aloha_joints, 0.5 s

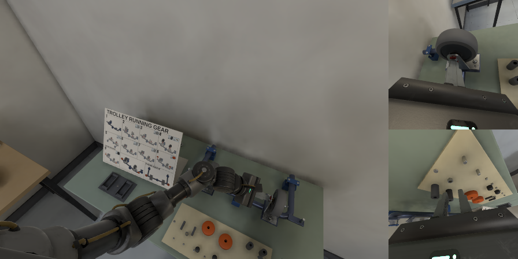R joints 24 48 -117 121 47 -46 -149, 247 -191 50, 47 33 -82, -58 82 0, 24. L joints 27 -8 -43 67 -49 -27 155, 450 -215 136, 7 -82 -56, -83 26 -49, 0. Torso joints 926. Base. Camera 129 13 816, 68 10 -73, 15 -99 0
[0.470, -0.145, -0.745, 1.166, -0.852, -0.470, 2.712, 0.00, 0.411, 0.837, -2.041, 2.113, 0.825, -0.811, -2.594, 0.22, 0.926, 0.000, 0.000, 0.000]

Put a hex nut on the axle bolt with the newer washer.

[0.470, -0.149, -0.747, 1.164, -0.850, -0.468, 2.709, 0.00, 0.410, 0.807, -2.041, 1.995, 0.755, -0.757, -2.504, 0.22, 0.926, 0.000, 0.000, 0.000]
